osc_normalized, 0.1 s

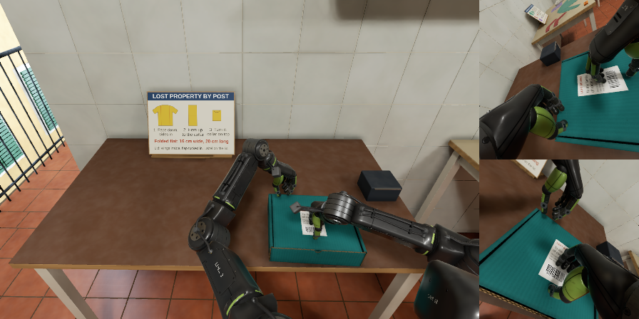R 466 203 889, -4 -1 -100, 96 28 -4, 42, tips 15 19 125, 21 75 125, 4 77 125, -13 74 121, -28 77 109. L 558 333 920, -6 -3 -100, -70 71 1, 18, tips 15 -30 124, 21 -63 125, 4 -63 125, -13 -64 122, -28 -66 109. Base. Camera -127 211 1572, 74 31 -60, 39 -92 -1

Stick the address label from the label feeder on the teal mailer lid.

[0.000, 0.000, 0.000, 0.000, 0.000, 0.000, 0.01, 0.000, 0.000, 0.000, 0.000, 0.000, 0.000, 0.000, 0.000, 0.000, 0.000, 0.000, 0.000, 0.000, 0.000, 0.000, 0.000, 0.000, 0.000, 0.000, 0.000, 0.000, 0.63, 0.000, 0.000, 0.000, 0.000, 0.000, 0.000, 0.000, 0.000, 0.000, 0.000, 0.000, 0.000, 0.000, 0.000, 0.000, 0.000, 0.000, 0.000]
